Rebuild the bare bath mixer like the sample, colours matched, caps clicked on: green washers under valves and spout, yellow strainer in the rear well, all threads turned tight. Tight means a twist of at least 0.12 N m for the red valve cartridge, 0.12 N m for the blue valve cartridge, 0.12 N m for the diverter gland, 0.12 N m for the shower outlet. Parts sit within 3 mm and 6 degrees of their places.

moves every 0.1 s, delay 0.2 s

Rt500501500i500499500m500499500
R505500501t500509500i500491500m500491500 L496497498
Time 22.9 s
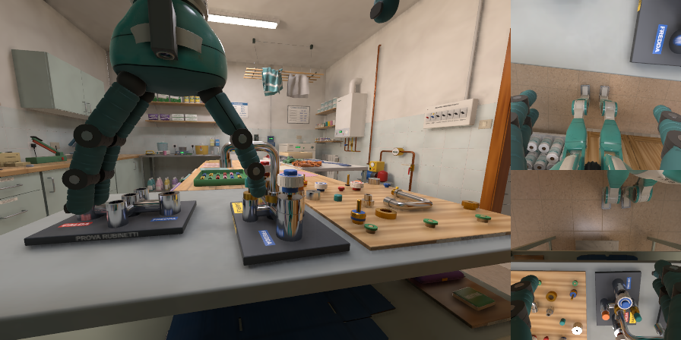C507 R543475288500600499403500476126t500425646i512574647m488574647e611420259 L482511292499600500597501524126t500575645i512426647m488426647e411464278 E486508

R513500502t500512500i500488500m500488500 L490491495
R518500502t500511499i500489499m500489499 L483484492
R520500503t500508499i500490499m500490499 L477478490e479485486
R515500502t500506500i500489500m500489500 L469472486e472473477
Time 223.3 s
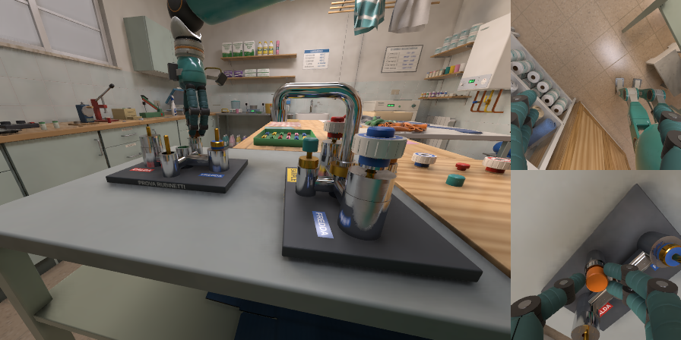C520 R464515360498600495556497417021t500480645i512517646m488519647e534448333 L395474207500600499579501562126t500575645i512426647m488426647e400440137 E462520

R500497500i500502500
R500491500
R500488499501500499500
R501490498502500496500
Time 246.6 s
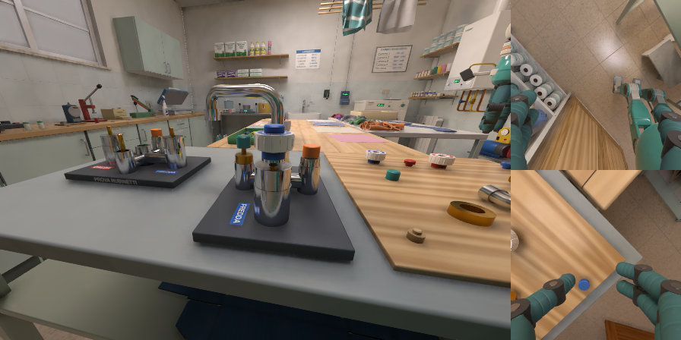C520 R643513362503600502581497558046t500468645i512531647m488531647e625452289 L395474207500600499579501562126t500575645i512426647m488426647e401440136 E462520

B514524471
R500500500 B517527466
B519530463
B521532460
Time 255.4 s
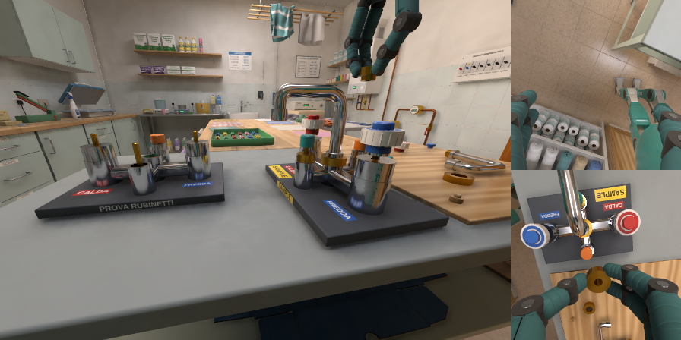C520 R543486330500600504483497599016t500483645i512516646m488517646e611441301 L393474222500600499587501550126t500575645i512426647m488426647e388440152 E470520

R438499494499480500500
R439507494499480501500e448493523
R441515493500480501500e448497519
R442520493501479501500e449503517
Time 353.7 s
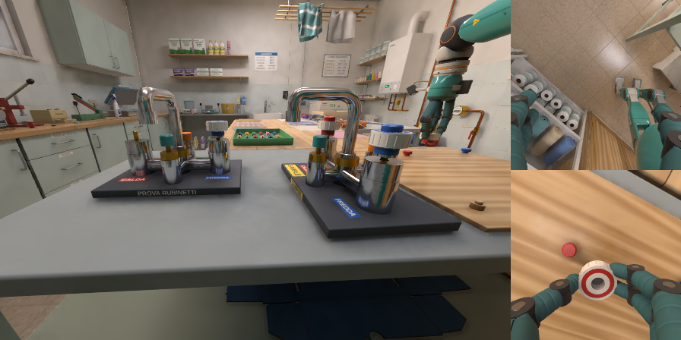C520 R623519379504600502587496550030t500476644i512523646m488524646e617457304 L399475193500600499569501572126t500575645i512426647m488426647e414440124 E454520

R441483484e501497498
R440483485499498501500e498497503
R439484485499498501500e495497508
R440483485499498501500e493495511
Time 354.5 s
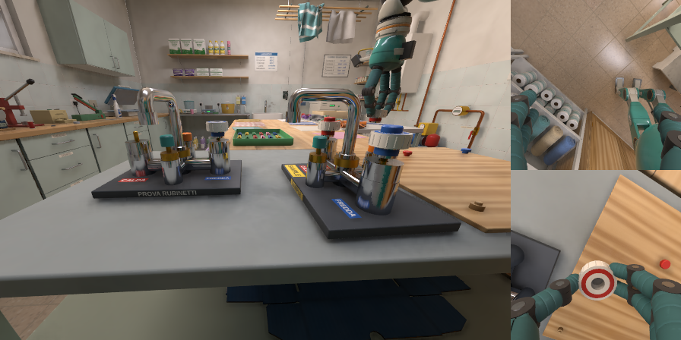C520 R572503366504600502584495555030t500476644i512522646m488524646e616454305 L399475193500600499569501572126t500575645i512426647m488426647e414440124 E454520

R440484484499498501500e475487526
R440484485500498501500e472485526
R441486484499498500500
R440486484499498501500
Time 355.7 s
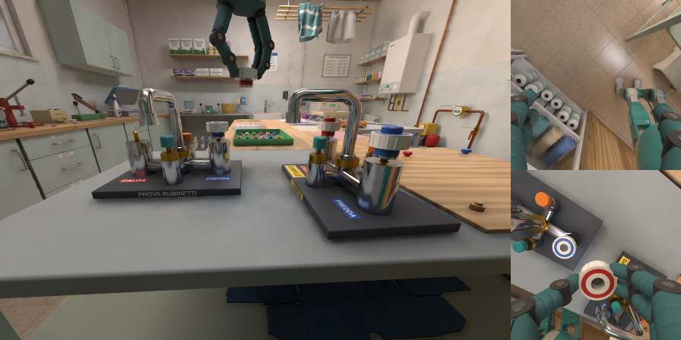C520 R493485345504600502578496562030t500476644i512522646m488524646e568434334 L399475193500600499569501572126t500575645i512426647m488426647e414440124 E454520

R440491484500498501500e443491495
R441500485500498500500e443494491
R445512485500498500500
R456527488500498501500
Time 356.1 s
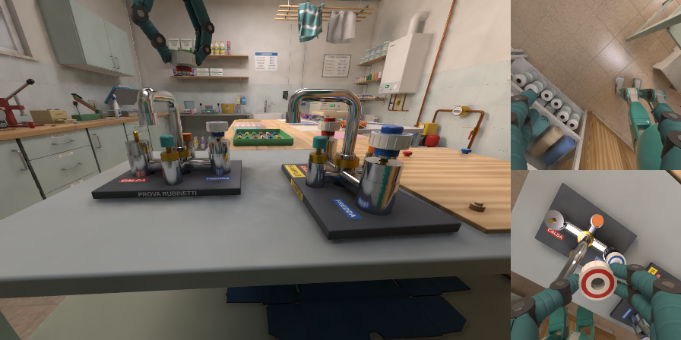C520 R466481338504600502577496564030t500476644i512522646m488524646e542429334 L399475193500600499569501572126t500575645i512426647m488426647e414440124 E454520

R469536493500498501500
R482535496500498501500
R490527497
R496515498
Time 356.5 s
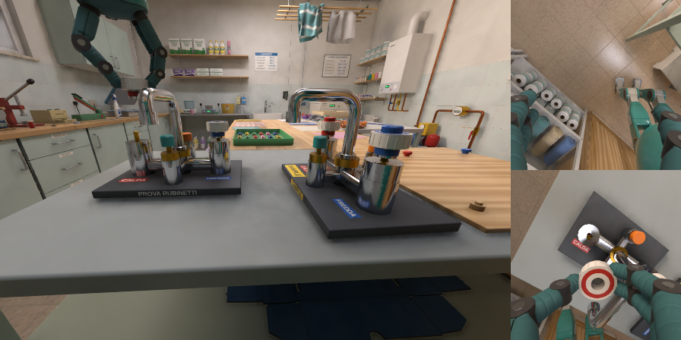C520 R449493334504600502575496566030t500476644i512522646m488524646e522433332 L399475193500600499569501572126t500575645i512426647m488426647e414440124 E454520

Rt500535482i500470486m500467485
Rt500530486i500474489m500472488
Rt500529488i500476490m500473489
R499501502
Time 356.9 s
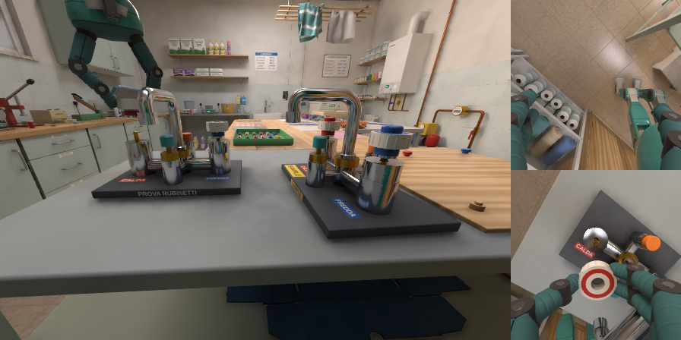C520 R447499333503600502574496567030t500476644i512522646m488524646e520436332 L399475193500600499569501572126t500575645i512426647m488426647e414440124 E454520

R492506511501499499500
R485511518502499498500
R487514516
R493515509t500532485i500475489m500472488
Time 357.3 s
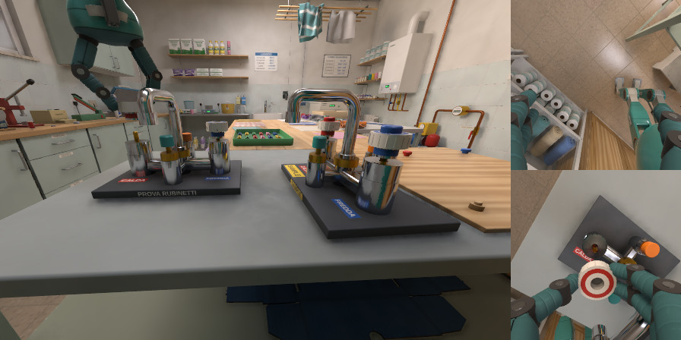C520 R445500336504600503574495567030t500475644i512522646m488524646e518437332 L399475193500600499569501572126t500575645i512426647m488426647e414440124 E454520

R498511504t500536482i500471488m500469486
R500507501t500539479i500468486m500466484
R500507500t500541477i500467484m500464483
R500509500
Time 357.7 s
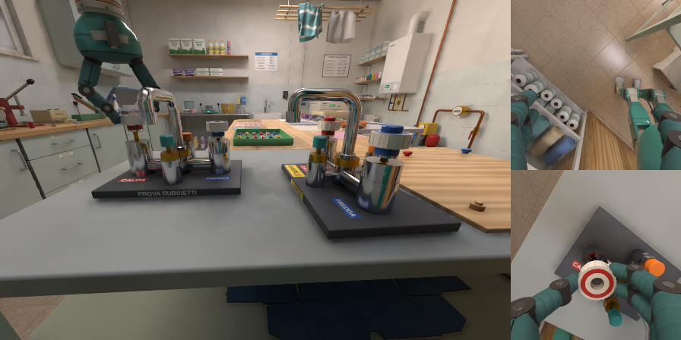C520 R442506340505600504574494567030t500476644i512522646m488523646e513441331 L399475193500600499569501572126t500575645i512426647m488426647e414440124 E454520

R500508500
R500504500
hold
hold
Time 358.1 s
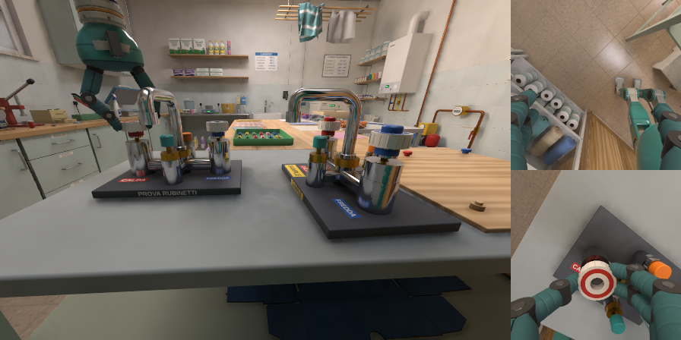C520 R442509340505600504574494567030t500476644i512521646m488523646e513443332 L399475193500600499569501572126t500575645i512426647m488426647e414440124 E454520

hold
R500504501
R500507501e499499499
R501510500
R501513500
R501515501
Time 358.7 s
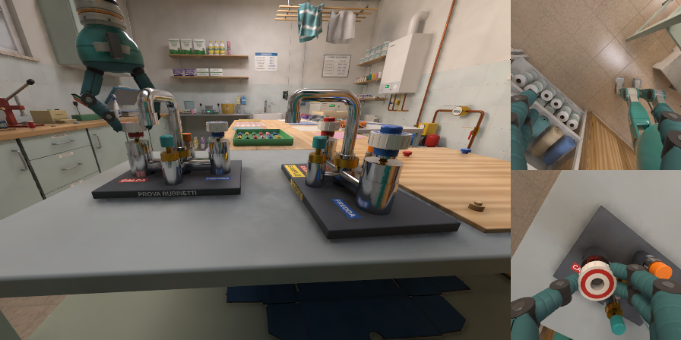C520 R441509340504600504574494567030t500476644i512522646m488523646e513443332 L399475193500600499569501572126t500575645i512426647m488426647e414440124 E454520

R501516501t500540477m500466485
hold
R501515501
R501511501
R501507501
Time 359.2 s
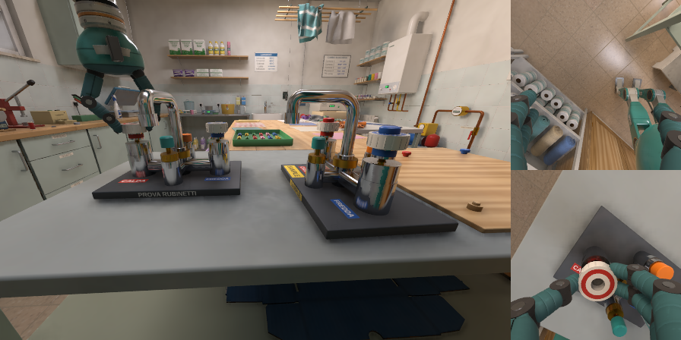C519 R441510340504600505574494567030t500476644i512522646m488524646e513443332 L399476193500600499569501572126t500575645i512426647m488426647e413440124 E454520

R501503501
R501500501
R501499501
R501498501
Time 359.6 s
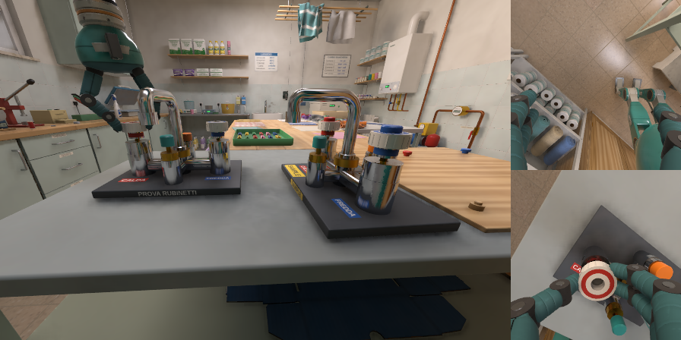C520 R441509340505600504574494567030t500476644i512522646m488524646e513442332 L399475193500600499570501572126t500575645i512426647m488426647e414440124 E454520

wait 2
Rt500522491i500482494m500481494
Rt500501500i500499500m500499500
Rt500499500i500501500m500501500
Rt500499500i500503500m500503500
Rt500498500i500504500m500504500
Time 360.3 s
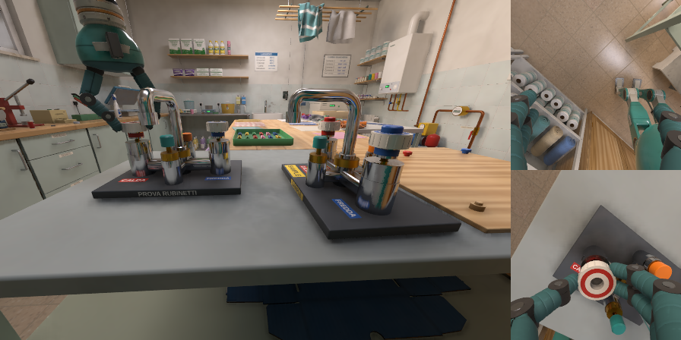C520 R442509340505600504574494567033t500474645i512523646m488524647e513442331 L399475193500600499569501572126t500575645i512426647m488426647e414440124 E454520

Rt500497500i500506500m500505500
Rt500495500i500506500
hold
Rt500499501
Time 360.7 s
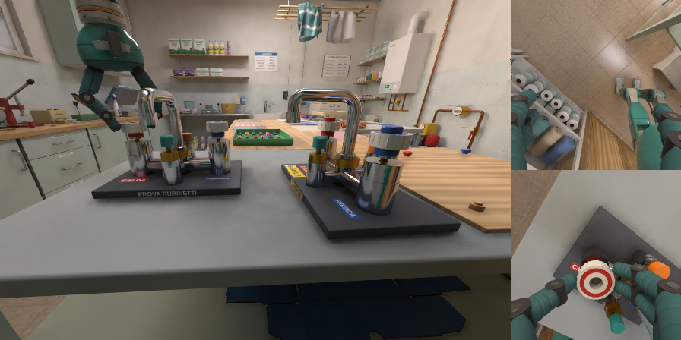C520 R442509340505600504574494567041t500470645i512528646m488529647e513442331 L399475193500600499569501572126t500575645i512426647m488426647e414440124 E454520

Rm500501500
R500495500
R500485500499500501500
R504472501498501502500
R511462502
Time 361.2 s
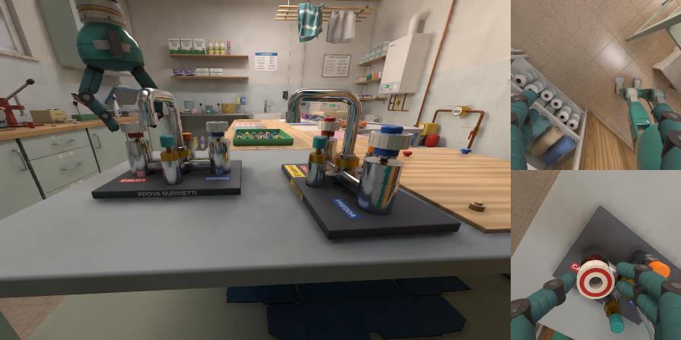C520 R442508340505600504574494567046t500468646i512531646m488531647e513442331 L399475193500600499569501572126t500575645i512426647m488426647e414440124 E454520

R524458505500500500500
R541463510
R555474513
R561487515e559492509
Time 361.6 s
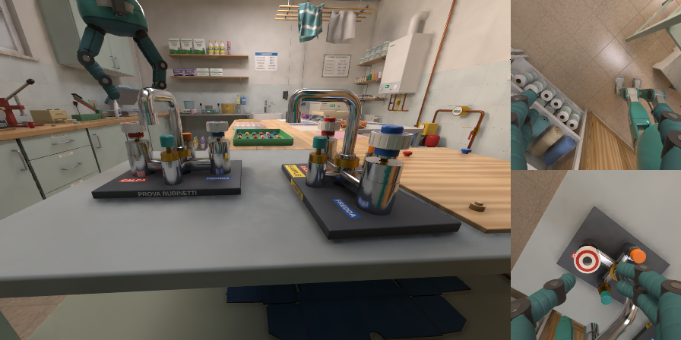C520 R447493341503600503574496567046t500468646i512531646m488531647e520435332 L399475193500600499569501572126t500575645i512426647m488426647e414440124 E454520

R563499516e561499507
R563507515e561505504
R563511515
R562514515
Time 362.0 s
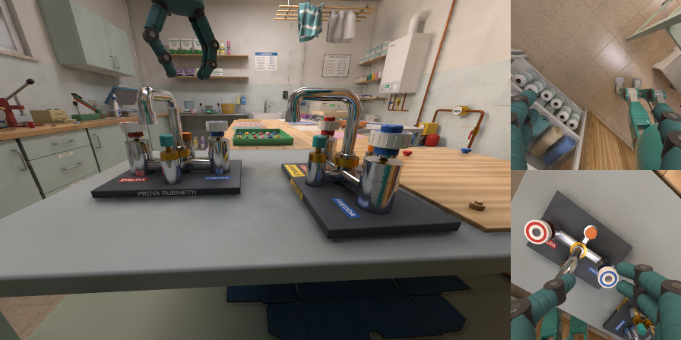C520 R473486347503600503574496567046t500468646i512531646m488531647e545432336 L399475193500600499569501572126t500575645i512426647m488426647e414440124 E454520

R562514515
R562515515
R562515515500501499500
R563515516
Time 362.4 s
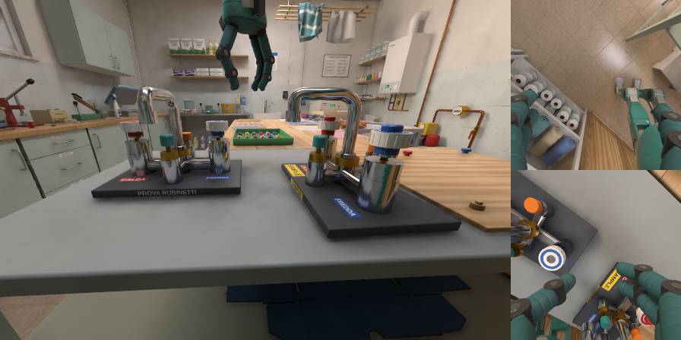C520 R500491354503600503574496567046t500468646i512531646m488531647e571437334 L399475193500600499569501572126t500575645i512426647m488426647e414440124 E454520

R563514515
R562514515
R562515515
R562516515e533512474
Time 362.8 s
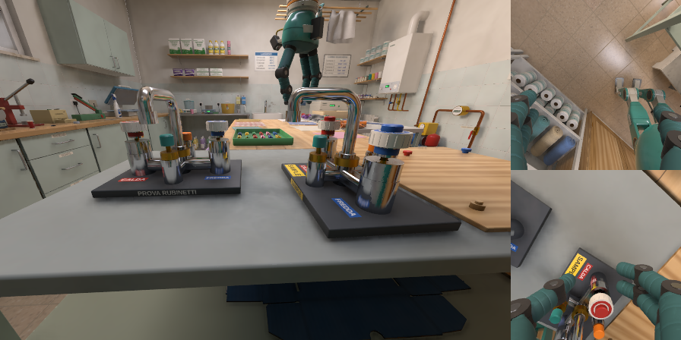C520 R528497360503600502575496566046t500468646i512531646m488531647e593444326 L399475193500600499569501572126t500575645i512426647m488426647e414440124 E454520

R562517515e529513474
R561518515e524511476
R562519515
R561516516
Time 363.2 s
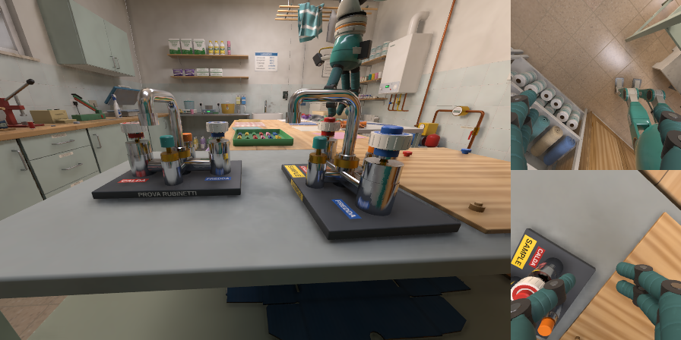C520 R555505367502600502575497567046t500468646i512531646m488531647e608449314 L399475193500600499569501572126t500575645i512426647m488426647e414440124 E454520

R562518514e512506484
R562518514501500499500e510507487
R560518515e506505492
R557516514e502502497
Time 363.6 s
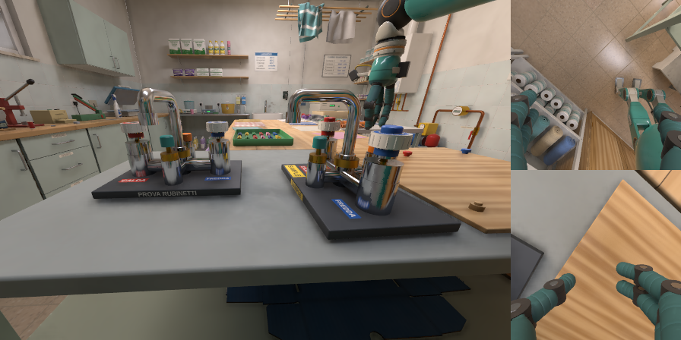C520 R582513373503600502575497566046t500468646i512531646m488531647e615452306 L399475193500600499569501572126t500575645i512426647m488426647e414440124 E454520

R550515512e500503500
R540512510
R525507507
R511503503
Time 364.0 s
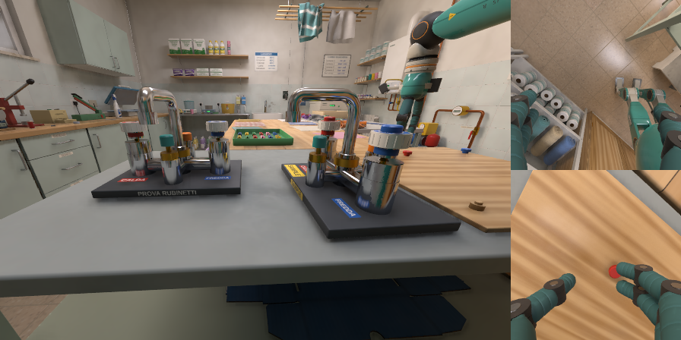C520 R607520379503600502575496566046t500468646i512531646m488531647e616454304 L399475193500600499569501572126t500575645i512426647m488426647e414440124 E454520

hold
hold
R499507499500501500500t500504500i500496500m500496500
R499515498t500505500i500490500m500490500
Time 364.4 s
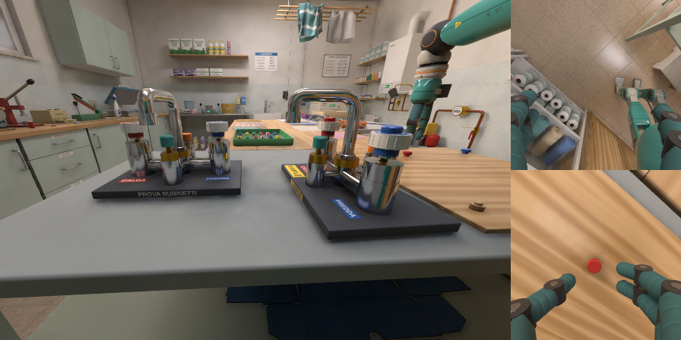C520 R614522381503600502575496567046t500468646i512531646m488531647e616454305 L399475193500600499569501572126t500575645i512426647m488426647e414440124 E454520

R498519499t500505500i500494500m500495500
R499519499t500505500i500495500m500495500
R499516500t500505500i500497500m500496500
R500511500t500505498i500496499m500495499
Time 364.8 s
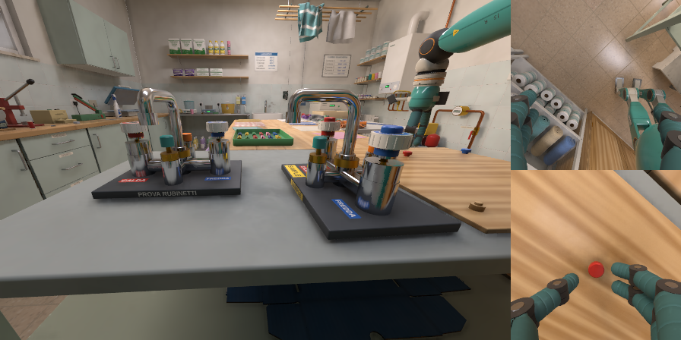C520 R614527380503600502575496566035t500473646i512524646m488524647e616455306 L399475193500600499569501572126t500575645i512426647m488426647e414440124 E454520

R500505500t500517494i500486496m500486496
Rt500505499i500497499m500496499
Rt500512496i500491497m500491497
Rt500493503i500506502m500506502
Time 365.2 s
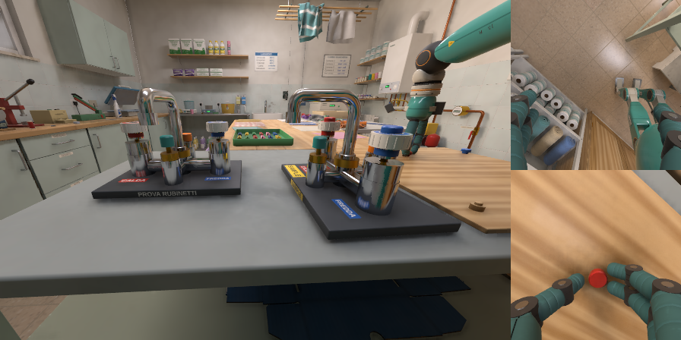C520 R613532380503600502575496566020t500482643i512518645m488518645e615455307 L399475193500600499569501572126t500575645i512426647m488426647e414440124 E454520

Rt500491503i500507503
Rt500490503i500508503m500507502
Rt500502501i500498501m500497501
Ri500494500m500495500
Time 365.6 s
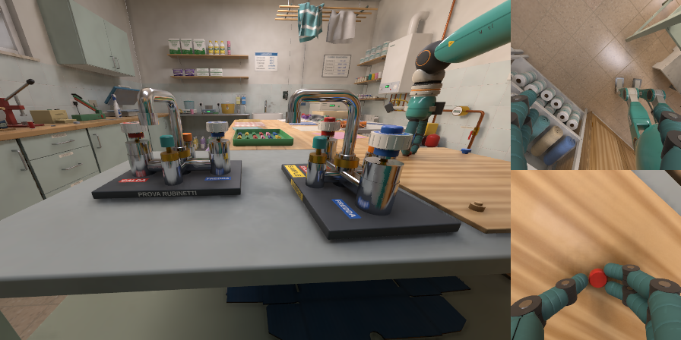C520 R613532380503600502575496566022t500480645i512519646m488519646e615455307 L399475193500600499569501572126t500575645i512426647m488426647e414440124 E454520

Rt500506499m500494499
Rt500506499i500494499m500494499
Rt500506500i500494500m500494500
Rt500501500i500497500m500499500
